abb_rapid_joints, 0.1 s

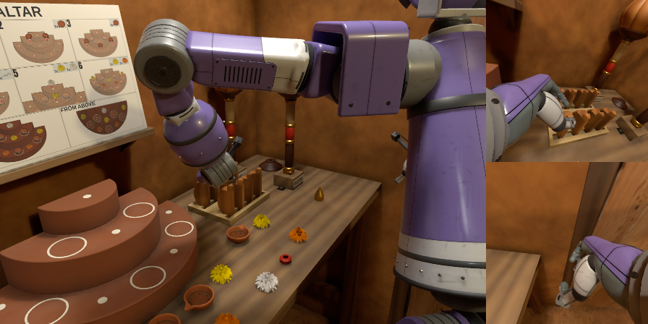R joints 63 50 -80 125 4 -94 140, 435 -183 69, 34 22 -91, 54 -84 0, 30, tips 16 16 107, 16 78 108, 6 43 74, -10 40 66. L joints 25 103 -64 123 126 42 28, 378 391 142, 57 -52 -64, -67 -74 0, 15, tips 15 -26 124, 15 -68 125, 6 -43 74, -10 -40 66. Torso joints 441. Base. Camera -549 451 562, 92 -11 -37, -12 -99 -2
T_ROB_R: MoveAbsJ [62.9,50.0,-79.7,124.7,4.2,-94.0,140.2], vmax, fine, tool0;
T_ROB_R: g_MoveTo 30.2;
T_ROB_R: Set_thumb [16.4,15.6,107.2];
T_ROB_R: Set_index [15.8,78.3,107.7];
T_ROB_R: Set_middle [6.0,43.3,74.1];
T_ROB_R: Set_ring [-9.8,40.2,65.9];
T_ROB_L: MoveAbsJ [25.3,102.7,-63.7,123.5,126.0,41.8,28.0], vmax, fine, tool0;
T_ROB_L: g_MoveTo 14.7;
T_ROB_L: Set_thumb [14.7,-26.1,124.1];
T_ROB_L: Set_index [15.0,-68.1,125.4];
T_ROB_L: Set_middle [6.2,-43.5,74.1];
T_ROB_L: Set_ring [-9.9,-40.3,66.4];
Set_torso [440.7];
Set_base [0.0,0.0,0.0];

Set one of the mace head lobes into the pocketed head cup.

T_ROB_R: g_MoveTo 30.5;
T_ROB_R: Set_thumb [15.8,16.2,107.3];
T_ROB_R: Set_index [15.7,78.1,107.7];
T_ROB_R: Set_middle [6.0,43.5,73.8];
T_ROB_R: Set_ring [-9.8,40.2,66.0];
T_ROB_L: MoveAbsJ [25.2,101.8,-63.3,122.9,126.4,41.6,27.3], vmax, fine, tool0;
T_ROB_L: g_MoveTo 14.8;
T_ROB_L: Set_thumb [14.5,-26.0,124.2];
T_ROB_L: Set_index [14.8,-68.0,125.4];
T_ROB_L: Set_middle [6.2,-43.6,74.3];
T_ROB_L: Set_ring [-9.9,-40.3,66.5];
Set_base [-0.1,-0.2,0.0];
